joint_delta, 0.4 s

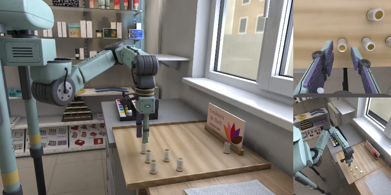R joints -51 108 79 135 -110 -85 -85, 534 -111 79, 0 0 -100, 0 -100 0, 35. Torso joints 610. Base. Camera 390 -801 402, 21 95 -25, 98 -21 2

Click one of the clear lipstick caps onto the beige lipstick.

R505486534510535516492500
